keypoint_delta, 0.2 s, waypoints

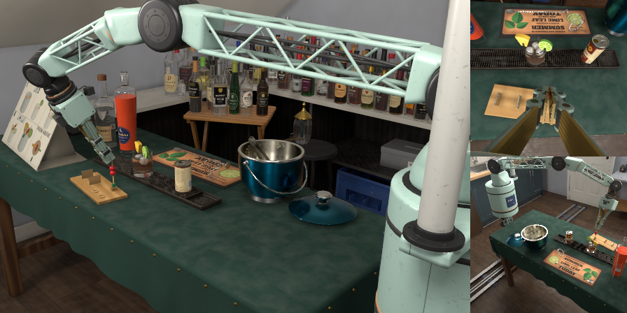R -397 574 1547, 39 87 30, 61 0 -79, 2. Base. Camera 1470, 0 35 94, 100 -1 0

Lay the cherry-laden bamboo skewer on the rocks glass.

R500500500503500496497500504 B500500500
